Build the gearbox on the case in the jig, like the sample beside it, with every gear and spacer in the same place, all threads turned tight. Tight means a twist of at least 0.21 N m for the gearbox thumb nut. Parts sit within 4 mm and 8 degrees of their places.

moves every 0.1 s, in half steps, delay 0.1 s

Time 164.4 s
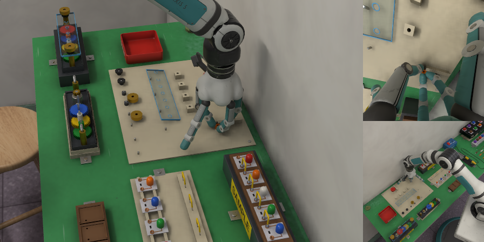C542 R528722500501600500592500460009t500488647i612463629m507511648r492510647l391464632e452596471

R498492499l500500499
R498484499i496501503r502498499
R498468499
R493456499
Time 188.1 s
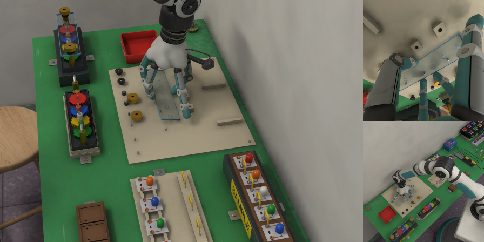C542 R495721529482598496404482477044t500470646i609465633m518524646r483524646l389464630e442594486

Rl504501504
Ri501500499
R500500497l504501503
R500494497i503499498l500500499
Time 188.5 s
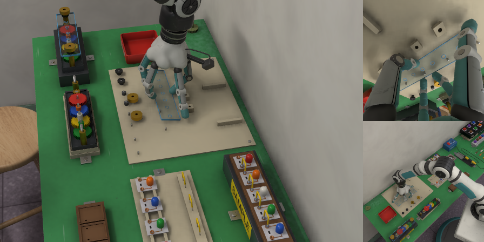C542 R495721529482598496404481477041t500472645i605466636m517524646r484524646l393465635e442594486

R498486496m497496499r501497499l499500499
R497472495t500504499i502499498r501497499l502501501
R491460492t500505498i499500500m497496498r502497498l504502503
R473452483t500506498i498501502m497495498r502496498l506502504
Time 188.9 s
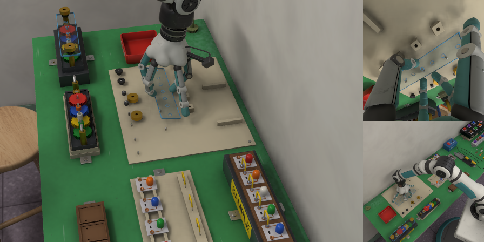C542 R495718529482598496404481477040t500472646i607465634m515522646r484523646l394465635e441592485

R456450472t500507497i495502504m497494497r503495498l504501503
R439450464t500508497i495502504l504501503
R427452456500500500500t500509496i497501502m497493497r503494497l504501503
R420456453501500498500t500509496i498501501l504502503
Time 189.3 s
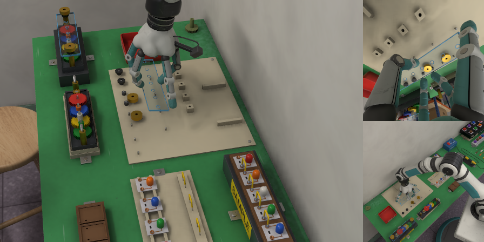C542 R486708524482598496404482477038t500472646i603467638m514522645r485523645l400467639e433581480

R418460452501500496500t500506498i497501502m497495498r503494498l504501502
R417464450501500493500t500505498i495501503m497496498r503496498l503501502
R417468450501500493500t500493505i512496490m503504504r497505504l484495487
R420474453501500493500t500495505m502503504r498503504
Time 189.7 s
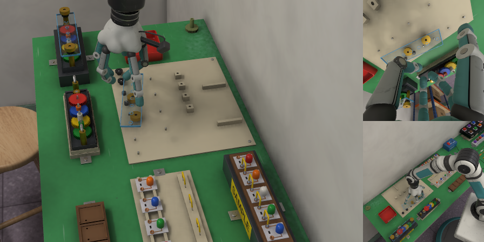C542 R468699514486599497404486477020t500483641i599468640m510514642r489515642l405469642e418567471

R430480459502500494500t500497504m501502504
R460490476501500496500t500503501m498498501r501498501l494498495
R489496491t500504500m497496500r502497500
Rt500505500m497496500r502497500
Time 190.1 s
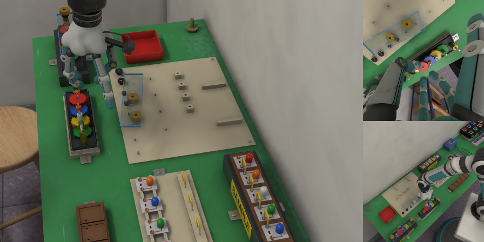C542 R455695506492600498403491477027t500479646i612464630m512517647r487518646l388464629e405559463

R501500498500500500500t500505500m497496500r503497500
Rt500504500m497496500r503497500
Rt500504500m497495500r503496500
Rt500504500m497495500r502496500
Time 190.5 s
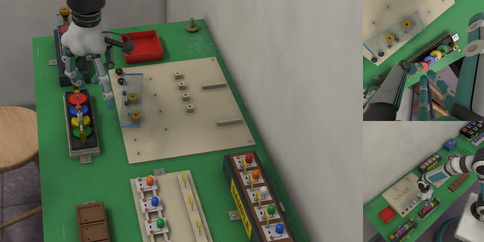C542 R455695506492600498403491477015t500485646i612464629m508511647r490514646l387464629e405559463

Rt500505500m497495499r502496500
Rt500505500m496495500r503496500
Rt500505500m496495502r503496500
Rt500501500r502499500
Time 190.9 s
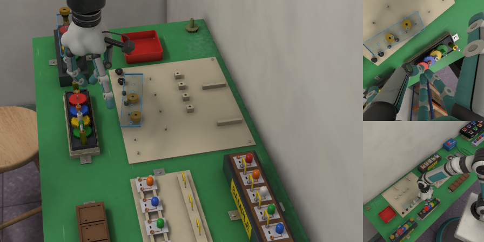C542 R455695506492600498403491477006t500490647i612464629m506507647r492510647l387464629e405560463

R497492497502500494500t500494500m503506498r499502499
R497486497505500484500t500490500m505509498r497505499
R506482502505502484500t500488500m507512498r495508500
R521484512501506493500t500488500m508512499r494509500
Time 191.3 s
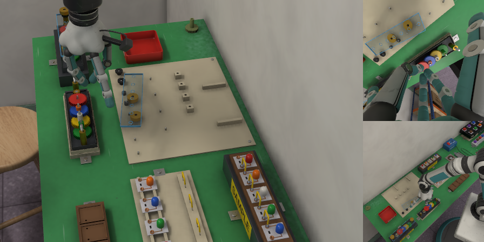C542 R455694506497600500403497477009t500486647i612464629m506508648r491511646l387464629e402558461

R540498524498510499500t500489500m508511499r493510500
R552518534500512500500t500489500m508511500r493510500
R558534539500514500500t500489500m508511500r493510500
R561542542500516500500t500489500m507510500r493510500
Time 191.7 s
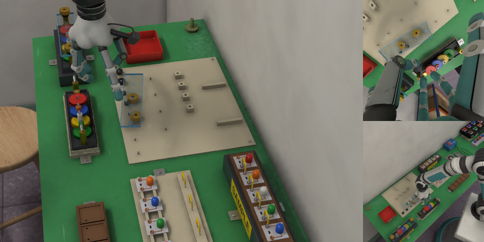C542 R462694511500600500401500483039t500472647i612464629m516521646r484522646l387464629e406560464

R554544536501514498500t500491500m506508500r495508500
R541542528501512498500t500495500
R527534517503508500500
R515526510r499501500
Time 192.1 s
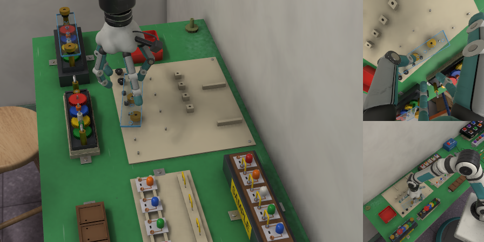C542 R474704519500600499400500494063t500460647i612464629m523532647r477532646l387464629e419568474

R506518502500502500500
R503510500
R500504497
hold
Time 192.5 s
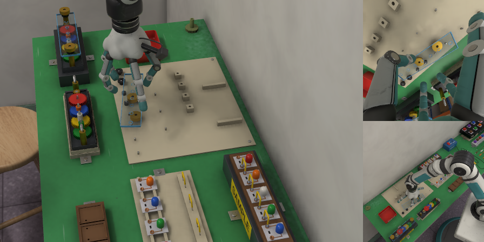C542 R476708521500600500400499496065t500460647i612464629m524533647r476533646l387464629e422571477

hold
hold
hold
R500502497
R500510497
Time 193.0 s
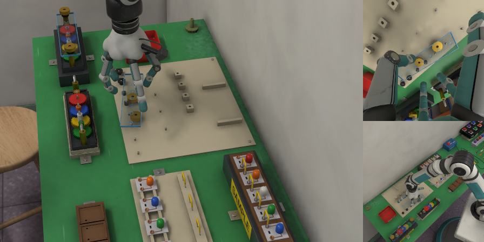C542 R476709521500600500400500496065t500460647i612464629m524533647r476533646l387464629e422571477

R500520497
R500528497
R500532497
R501530496
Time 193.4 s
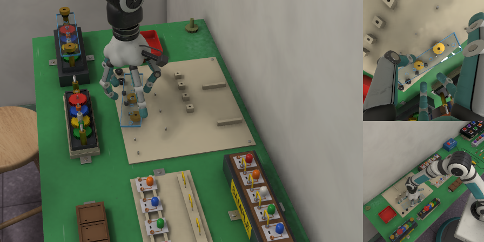C542 R476715521500600500400500496065t500460647i612464629m524533647r476533646l387464629e425574479

R500522497
R500512497
R500504497
hold
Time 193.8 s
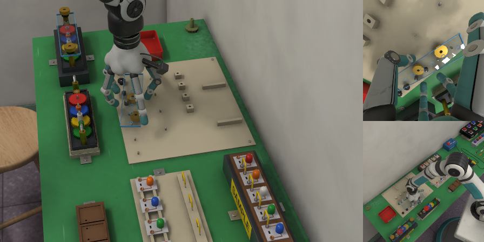C542 R476718521500600500400500496065t500460647i612464629m524533647r476533646l387464629e427576480

hold
Rt500502500m499498500r501499500
Rt500505500m497496500r503496500
Rt500505500m497496500
Rt500505500m497496500r503496500
Rt500505500m497496500r503496500
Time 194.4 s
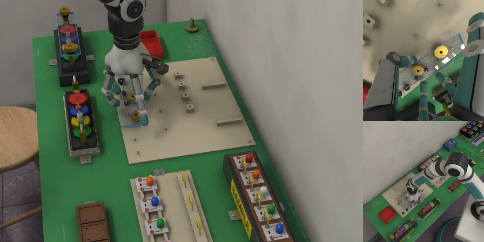C542 R476718521500600500400500496057t500464647i612464629m522530647r478530646l387464629e427576480

Rt500505500m497496500r503496500
Rt500505500m497496500r503496500
Rt500500499m500499500r503496500
Rt500504498m498497498r501498499l501500501
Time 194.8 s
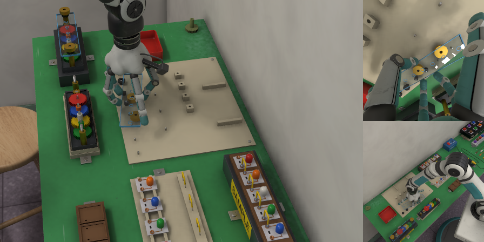C542 R476718521500600500400500496048t500469647i612464629m519526647r482526647l387464629e427576480

Rt500507497i497501503m497495497r502496498l502501502
Ri496501503m497496498l503501503
Ri495501504l504501504
Ri495502504m497496499r502497499l505501504
Rt500504499l506502505
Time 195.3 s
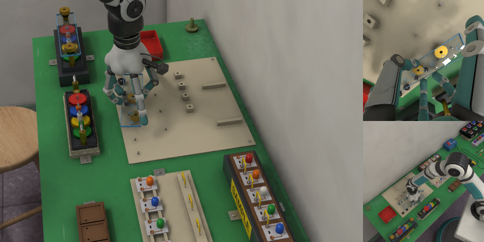C542 R476718521500600500400500496042t500473645i608465633m517524646r483524646l390464632e427576480

Rt500505498i496501503m497495498r503496498l506502505
Rt500506498i495501503r503495498l506502505
Rt500507497i495501504m497494497r503494497l505502504
Rt500508497i496501503m497493497r503494497l503501502
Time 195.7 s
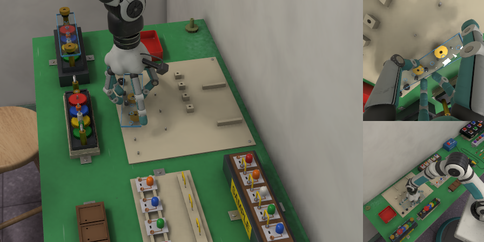C542 R476718521500600500400500496041t500473645i604466636m516524646r484524646l396466637e427576480

R498496499t500509496i496502503m497493497r503493497
R498488499t500510496i494502504m496492497r503493497l502501501
R498472496i494502504r504492497l503501502
R493458492t500512494i494502504m496491496l505501503
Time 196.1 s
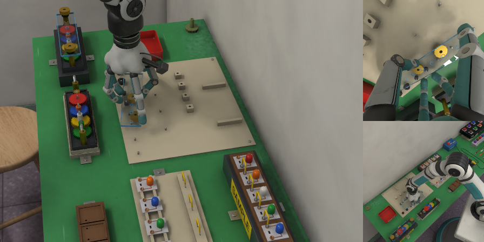C542 R476717521500600500400500496040t500473645i599468640m515523645r485523645l400468640e426576480

R481450485502496501500i495502503m496491496r504491496l505501503
R469448478502492501500
R457452470500492500500r501498499l503501502
R452458467500492500500t500504500i498500501m497495499r502498500l503501501
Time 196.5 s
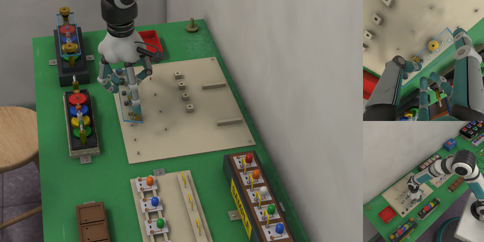C542 R473708518499600500400499493023t500482641i592470644m512517643r489515642l405469643e420569475

R451462465500490500500t500488507i510497494m505507505r495508505l491497494
R449464464500490500500t500491507i521493485m504505505r496505505l480494485
R446468464500490500500t500496505m501502504r498502504
R454476468500492500500t500503501m499498501l489497491
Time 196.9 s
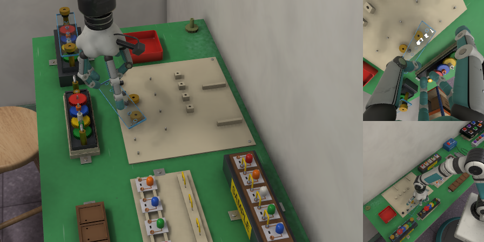C542 R462699511500600501401500486031t500476645i601467639m513519645r486519645l398467638e409562466

R475488483499494502500t500505500m497496500r503496500
R495496493499498502500t500506500m497495500r503496500
Rt500505500m497496500r503496500
Rt500505500m497496500r503496500
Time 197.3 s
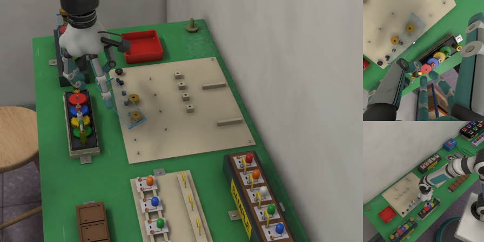C542 R456696507500600500402500482024t500481647i612464630m511516647r488517647l387464629e403559462

Rt500505500m497495500r503495500
Rt500505500m497495500r503495500
Rt500505500m497495500r503495500
Rt500506500m496495500r504495500
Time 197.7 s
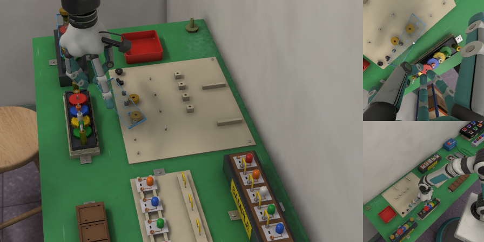C542 R456696507500600500402500482011t500487647i612464630m508511647r491512647l387464629e403559462

Rt500505499m496495500r504495499
Rt500505499m495494501r505494501
Rt500503498m495494499r506494500
Rt500509495i497501503m492492493r508492493l504501504
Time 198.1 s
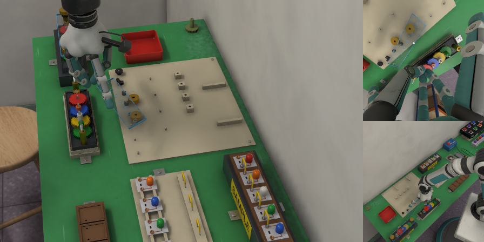C542 R456696507500600500402500482001t500493647i612464630m506506649r493507649l387464629e404559462

Rt500514492i494502505m489488490r510489489l506502505
R500496497t500510495m491492493r507494492
R500492497t500498498i498500501m498500497r502501496l501500501
R501486498500498500500t500483501i504499497m509515499r491515499l496499497
